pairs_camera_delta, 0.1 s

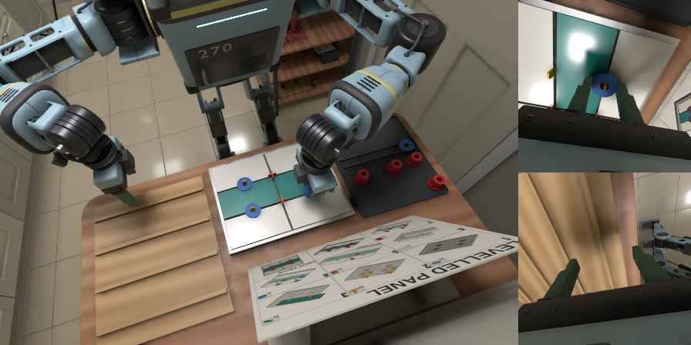R -306 32 696, 8 51 86, -30 -81 51, 81. L 129 40 721, 7 50 86, 30 82 -50, 38. Base. Camera 701, -7 -50 -86

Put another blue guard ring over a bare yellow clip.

R: position x=+0 y=+0 z=+0 | L: position x=+1 y=+5 z=+8 rotation rx=-0.1 ry=+0.0 rz=+0.0 grip=-37 | base forward=+0 left=+0 turn_left=+0.0
